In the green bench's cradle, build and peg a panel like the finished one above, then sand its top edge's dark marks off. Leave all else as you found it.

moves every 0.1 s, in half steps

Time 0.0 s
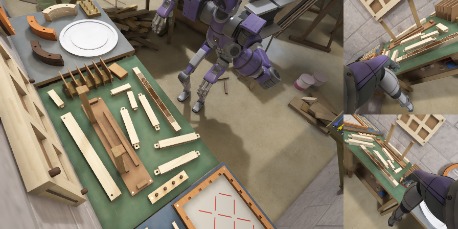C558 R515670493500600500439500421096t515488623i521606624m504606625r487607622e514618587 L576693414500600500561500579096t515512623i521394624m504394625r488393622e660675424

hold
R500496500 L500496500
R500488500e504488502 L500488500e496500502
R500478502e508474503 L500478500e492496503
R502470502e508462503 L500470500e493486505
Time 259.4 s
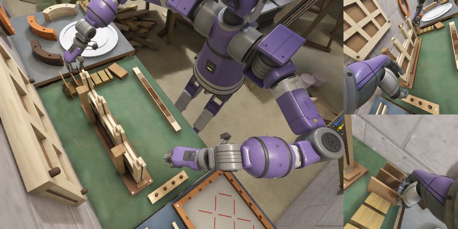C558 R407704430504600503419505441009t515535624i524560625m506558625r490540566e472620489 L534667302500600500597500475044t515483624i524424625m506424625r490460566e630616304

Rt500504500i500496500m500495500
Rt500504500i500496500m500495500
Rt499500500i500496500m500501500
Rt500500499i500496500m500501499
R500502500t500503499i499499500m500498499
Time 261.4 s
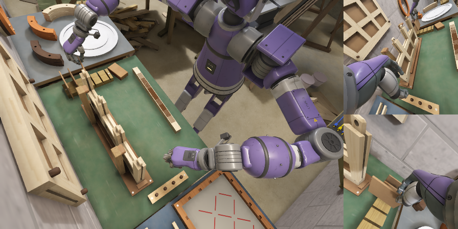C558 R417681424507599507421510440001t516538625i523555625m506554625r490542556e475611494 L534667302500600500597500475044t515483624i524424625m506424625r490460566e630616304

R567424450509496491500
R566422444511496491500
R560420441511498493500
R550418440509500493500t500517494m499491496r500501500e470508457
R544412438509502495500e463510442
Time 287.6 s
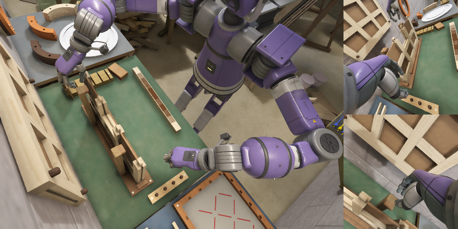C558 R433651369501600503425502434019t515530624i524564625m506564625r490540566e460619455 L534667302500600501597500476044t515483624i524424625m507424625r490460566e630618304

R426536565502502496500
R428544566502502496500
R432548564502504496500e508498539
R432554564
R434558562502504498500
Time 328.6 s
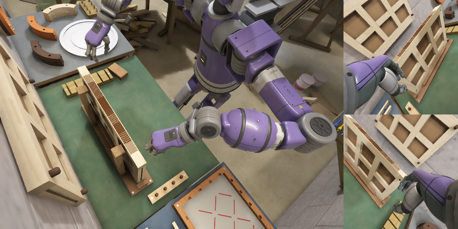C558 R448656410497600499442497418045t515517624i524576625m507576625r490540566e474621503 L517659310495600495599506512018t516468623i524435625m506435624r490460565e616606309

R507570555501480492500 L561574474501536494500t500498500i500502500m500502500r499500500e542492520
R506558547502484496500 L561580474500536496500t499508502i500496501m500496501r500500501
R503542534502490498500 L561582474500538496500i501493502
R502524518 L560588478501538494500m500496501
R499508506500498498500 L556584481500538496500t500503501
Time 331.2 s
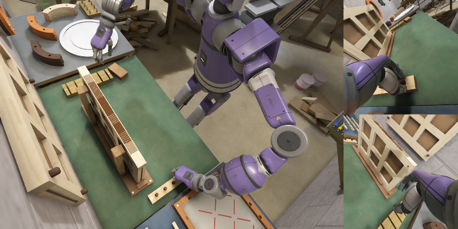C558 R449667420500600500452500413045t515517624i524576625m507576625r490540566e481622513 L547719300499600501583501444019t515470625i524436625m506435625r490460566e608617307

Lt500495500i500505500m500505500
Lt500495500i500505500m500505500
Li500505500m500505500
Lt500500499i500501500m500505500
Lm500505500
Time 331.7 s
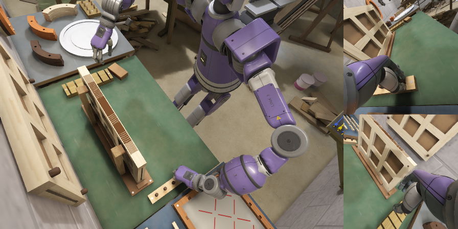C558 R449667420500600500451500413045t515517624i524576625m507576625r490540566e481622513 L547719300499600501583501444009t515466625i524441626m506442626r490460566e608617307

Lt501494498i499503499m500501499
Lt501489497i499505498m500501498r500500497
Lt500491498i499505499m500500499
Lm500502499r500500497
Lt501494499r500500497
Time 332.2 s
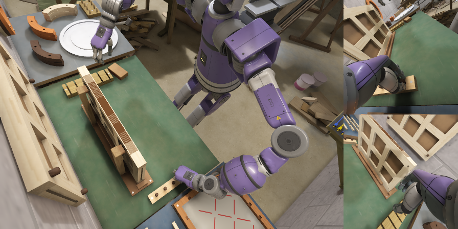C558 R449667420500600500452500413045t515517624i524576625m507576625r490540566e481622513 L547719300499600501583501444008t515464624i524441626m507442625r490460563e608617307

hold
Lr500500497
L500496500
L500474500
L498450502498500500500r500499499
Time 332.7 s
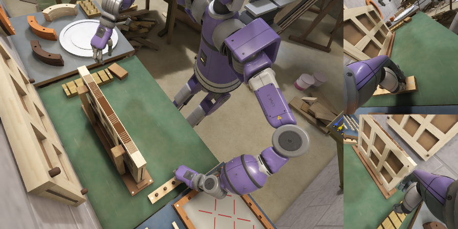C558 R449667420500600500451500413045t515517624i524576625m507576625r490540566e481622513 L547717300499600501583501444008t515465624i524441626m507442625r490459559e610616307

L485442511488506501500
L472450519476514504500
L457472526469518505500
L449492529467518505500
L445506531468518503500
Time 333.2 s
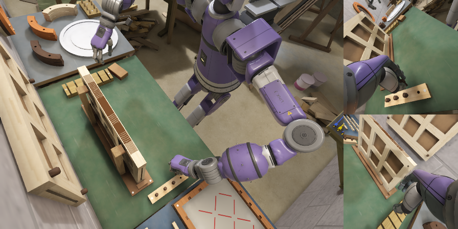C558 R449667420500600500451500413045t515517624i524576625m507576625r490540566e481622513 L539707305495598480576490435008t515465625i524441626m507442625r490459559e614612308

L445510531465518505500
L445514529465518505500
L449518527465518507500
L454518522465518509500
L458518516467516511500t501492498i499505498
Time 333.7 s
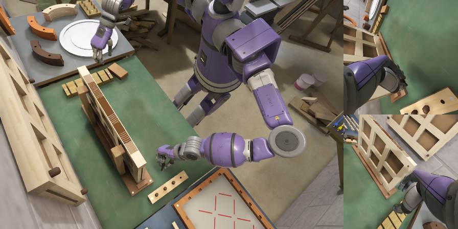C558 R449667420500600500451500413045t515517624i524576625m507576625r490540566e481622513 L524710311485586452565472429008t515465625i524441626m507442625r490459559e604618306

L463516511467516513500r500499499
L471514507468518515500m499503499
L478512502470518517500t502492498i499506498
L486514499470518519500t502493498i499505498
L490512497470520519500e500518502
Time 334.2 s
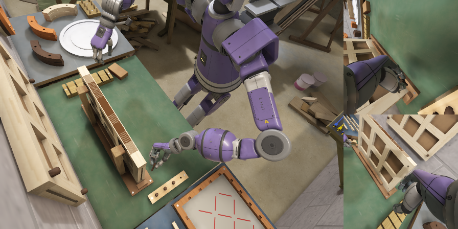C558 R449667420500600500452500413045t515517624i524576625m507576625r490540566e481622513 L516714312465566434559461429007t515464625i524441626m506443625r490458558e600625306

L494510495470520519500i499506498
L497510494470520519500t501493498
L499508492472522519500
L501510494472524519500
L501510494472522517500
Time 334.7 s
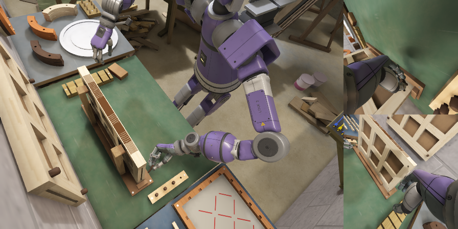C558 R449667420500600500452500413045t515517624i524576625m507576625r490540566e480623513 L514715310442540429553452430007t515464624i525441626m506443625r490458558e602630307

L501510494472522517500
L503508494472522517500
L503508492472522517500t501492498r500500499
L501508492472522517500
L497506492474520516500
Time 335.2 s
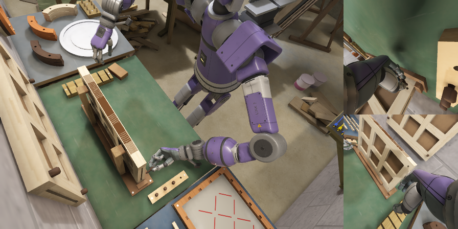C558 R449667420500600500451500413045t515517624i524576625m507576625r490540566e480623513 L514717309424511436548443433007t515464625i525441626m506443625r490458557e603635309

L495506491477516512500
L497504494485510507500i498507498
hold
L500500500
hold
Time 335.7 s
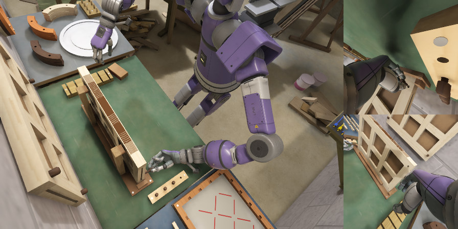C558 R449667420500600500451500413045t515517624i524576625m507576625r490540566e480623513 L513717308419500442546438436007t514464625i524441626m506443625r490458557e602638310

hold
L494498497500498502500
L488498495498498502500
L486498495498498502500
L488498495498498502500
L489498493
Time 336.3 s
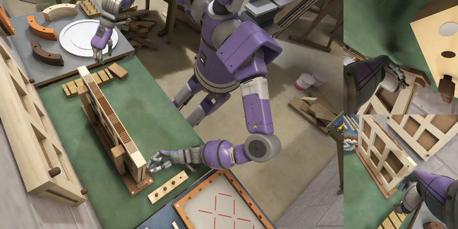C558 R449667420500600500451500413045t515517624i524576625m507576625r490540566e480623513 L511717307420498440548438438007t514464625i524441626m506443625r490458557e601639310

L489500491
hold
hold
hold
L492500495t502487496i498509497m500504498
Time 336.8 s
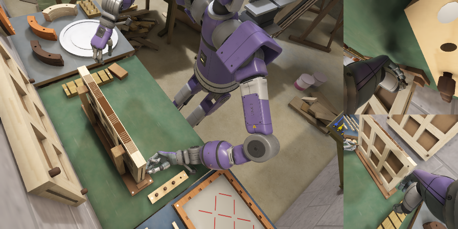C558 R449667420500600500452500413045t515517624i524576625m507576625r490540566e480623513 L509717305420498440548438438007t514464625i524441626m506443625r490458557e600639310

L487500491t503482493i498512495m500507496
L483500488
L483498488t503482493i497513495m500507497r500499499
L489500493t503481493
hold
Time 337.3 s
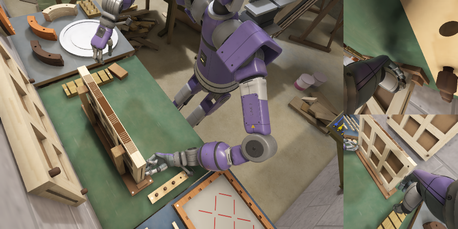C558 R449667420500600500452500413045t515517624i524576625m507576625r490540566e480623513 L506717303420498440548438438005t514463624i524442626m506444624r490457556e598640310

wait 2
L498498498
L500498498t502485495i498510497m500505498
Lt501495499i499504499m500502499
Lt500501500i500499500m500499500
Lt500501500
Lt500502500i500498500m500498500
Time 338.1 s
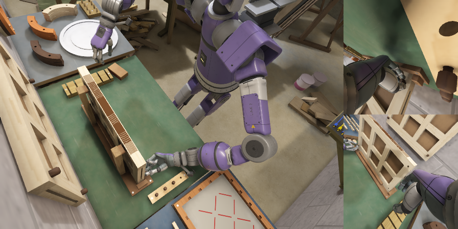C558 R449667420500600500451500413045t515517624i524576625m507576625r490540566e480623513 L506717303420498440548438438009t514465624i524439626m506443625r490457556e598640310

L500500500t500502500i500498500m500498500
Lt500506500i500495500m500494500r500501502
Lt500507500i499493499m500491500r500501505
Lt501506500i500496499r500501505
Lm500496501r500501505
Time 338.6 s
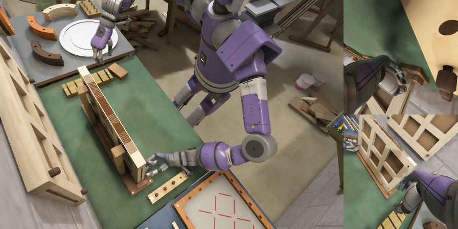C558 R449667420500600500451500413045t515517624i524576625m507576625r490540566e480623513 L506717303420498440548438438024t515472624i524433625m506434625r490458561e598640310

Lr500501505
L509500507r500501504
L521502514502500500500r500501503
L525502516502502498500
L521502514502504496500
